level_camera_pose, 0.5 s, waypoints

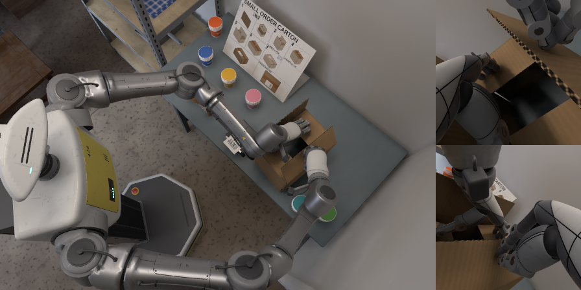R 245 1099 315, 4 93 36, 11 -37 92, 0, tips 17 43 134, 25 53 135, 6 53 135, -11 56 132. L 201 1188 401, -1 100 -1, -82 -1 -57, 104, tips 6 38 116, 24 -139 115, 6 -141 112, -12 -139 112. Base. Camera 1374, -7 95 32, 100 7 0
R561775329504593536511463592000t500500500i500500500m500500500r500500500 L550797350499600499418499443104t500500500i500500500m500500500r500500500 B500500500

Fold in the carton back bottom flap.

R557783330493580560491440579001t500502499i501501500 L550799350499600500418499442104t499492505i501504503m500501501
